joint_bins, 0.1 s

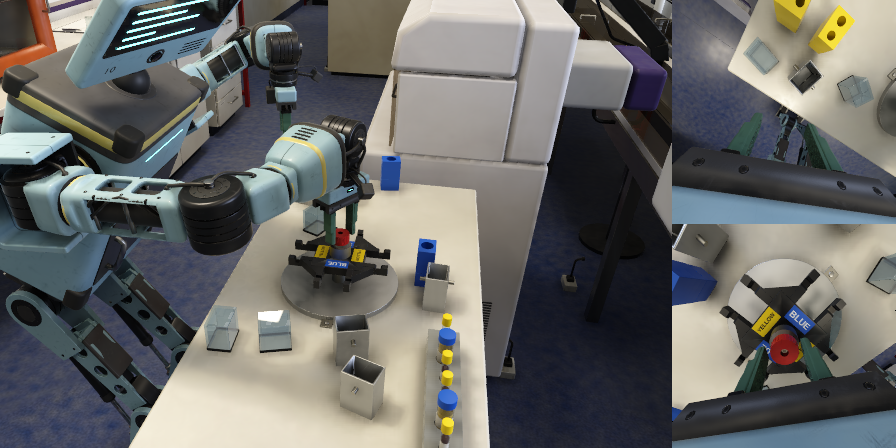R joints 122 13 -87 82 94 -95 104, 536 -27 128, 0 0 -100, -58 -82 0, 46. L joints 149 77 -98 135 112 -101 81, 330 322 194, 0 0 -100, 36 -93 0, 59. Torso joints 400. Base. Camera 695 -970 727, -15 84 -52, 98 18 1

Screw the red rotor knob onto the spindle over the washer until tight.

127 128 129 128 127 127 89 106 128 128 128 128 128 128 128 137 128 128 128 128
